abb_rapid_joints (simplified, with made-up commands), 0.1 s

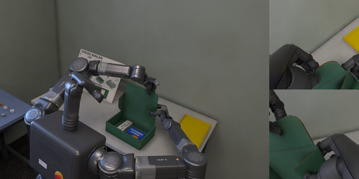R joints 107 55 -106 103 121 -3 39, 590 -94 189, 7 92 -40, 99 0 17, 21, tips 15 22 124, 24 59 125, 6 58 124, -10 40 64, -21 40 58. L joints 129 5 -95 75 75 -79 73, 592 -66 291, 18 -1 -98, -98 1 -18, 0, tips 15 -41 123, 24 -53 124, 5 -52 125, -10 -43 56, -22 -42 51. Torso joints 191. Base. Camera -464 -601 1016, 73 45 -52, 57 -81 10
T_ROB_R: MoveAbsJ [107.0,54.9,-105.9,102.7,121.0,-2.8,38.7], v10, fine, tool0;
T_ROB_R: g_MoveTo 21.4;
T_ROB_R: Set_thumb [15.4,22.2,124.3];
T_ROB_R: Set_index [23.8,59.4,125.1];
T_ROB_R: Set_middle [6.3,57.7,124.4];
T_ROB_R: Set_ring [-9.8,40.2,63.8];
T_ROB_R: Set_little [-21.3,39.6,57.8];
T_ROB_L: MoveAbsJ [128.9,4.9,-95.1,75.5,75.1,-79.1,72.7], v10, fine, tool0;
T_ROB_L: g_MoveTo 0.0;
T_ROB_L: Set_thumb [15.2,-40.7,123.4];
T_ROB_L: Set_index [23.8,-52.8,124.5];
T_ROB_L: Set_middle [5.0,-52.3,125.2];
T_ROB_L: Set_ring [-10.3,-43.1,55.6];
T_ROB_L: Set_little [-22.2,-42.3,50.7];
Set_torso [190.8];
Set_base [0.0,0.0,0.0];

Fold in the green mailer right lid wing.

T_ROB_R: MoveAbsJ [107.0,54.6,-106.0,102.5,121.0,-2.7,38.8], v20, fine, tool0;
T_ROB_R: g_MoveTo 7.2;
T_ROB_R: Set_thumb [14.4,31.2,122.3];
T_ROB_R: Set_index [22.8,52.4,123.1];
T_ROB_R: Set_middle [6.3,51.7,122.4];
T_ROB_R: Set_ring [-9.8,41.2,61.8];
T_ROB_R: Set_little [-21.3,39.6,56.5];
T_ROB_L: MoveAbsJ [128.5,4.9,-95.4,75.8,75.0,-79.0,73.0], v50, fine, tool0;
T_ROB_L: Set_thumb [19.8,-67.7,110.4];
T_ROB_L: Set_index [20.7,-40.6,118.8];
T_ROB_L: Set_middle [5.0,-36.3,116.3];
T_ROB_L: Set_ring [-10.6,-43.4,55.5];
T_ROB_L: Set_little [-21.5,-41.5,51.4];
Set_base [0.1,0.0,0.0];
